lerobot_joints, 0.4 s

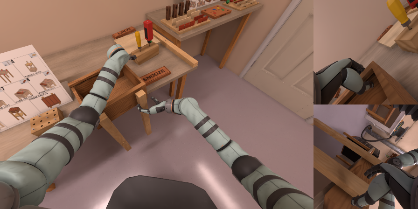R joints 42 12 -35 81 105 -53 -134, 513 123 784, 65 71 -27, -74 68 0, 63, tips 13 1 104, 18 77 105, 4 78 105. L joints 58 20 -5 63 7 -93 86, 717 336 822, 18 20 -96, -65 -71 -27, 13, tips 13 -27 104, 19 -53 107, 3 -54 106. Torso joints 179. Base. Head 8 44. Camera 183 13 1282, 54 10 -83, 13 -99 -3
{"right_j1.pos": 41.9, "right_j2.pos": 11.9, "right_j3.pos": -35.5, "right_j4.pos": 81.0, "right_j5.pos": 105.3, "right_j6.pos": -52.6, "right_j7.pos": -133.9, "right_grip.pos": 79, "right_thumb_x.pos": 13.1, "right_thumb_y.pos": 1.4, "right_thumb_z.pos": 104.1, "right_index_x.pos": 17.7, "right_index_y.pos": 77.1, "right_index_z.pos": 105.4, "right_middle_x.pos": 3.7, "right_middle_y.pos": 77.8, "right_middle_z.pos": 105.2, "left_j1.pos": 58.4, "left_j2.pos": 20.1, "left_j3.pos": -5.0, "left_j4.pos": 62.7, "left_j5.pos": 6.6, "left_j6.pos": -92.6, "left_j7.pos": 85.5, "left_grip.pos": 17, "left_thumb_x.pos": 13.0, "left_thumb_y.pos": -27.3, "left_thumb_z.pos": 103.7, "left_index_x.pos": 18.5, "left_index_y.pos": -53.0, "left_index_z.pos": 106.9, "left_middle_x.pos": 3.3, "left_middle_y.pos": -53.8, "left_middle_z.pos": 106.5, "t1.pos": 178.7, "forward.pos": 0.0, "left.pos": 0.0, "turn_left.pos": 0.0, "pan.pos": 7.8, "tilt.pos": 44.4}

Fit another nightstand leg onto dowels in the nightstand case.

{"right_j1.pos": 42.0, "right_j2.pos": 12.6, "right_j3.pos": -36.1, "right_j4.pos": 81.5, "right_j5.pos": 106.0, "right_j6.pos": -52.1, "right_j7.pos": -134.0, "right_grip.pos": 79, "right_thumb_x.pos": 13.1, "right_thumb_y.pos": 1.4, "right_thumb_z.pos": 104.1, "right_index_x.pos": 17.7, "right_index_y.pos": 77.2, "right_index_z.pos": 105.4, "right_middle_x.pos": 3.7, "right_middle_y.pos": 77.5, "right_middle_z.pos": 105.2, "left_j1.pos": 57.8, "left_j2.pos": 19.8, "left_j3.pos": -4.9, "left_j4.pos": 63.7, "left_j5.pos": 6.7, "left_j6.pos": -93.5, "left_j7.pos": 85.6, "left_grip.pos": 0, "left_thumb_x.pos": 18.0, "left_thumb_y.pos": -64.3, "left_thumb_z.pos": 81.8, "left_index_x.pos": 15.8, "left_index_y.pos": -19.9, "left_index_z.pos": 89.6, "left_middle_x.pos": 4.2, "left_middle_y.pos": -36.2, "left_middle_z.pos": 98.1, "t1.pos": 178.3, "forward.pos": 0.0, "left.pos": 0.0, "turn_left.pos": 0.0, "pan.pos": 7.8, "tilt.pos": 44.3}
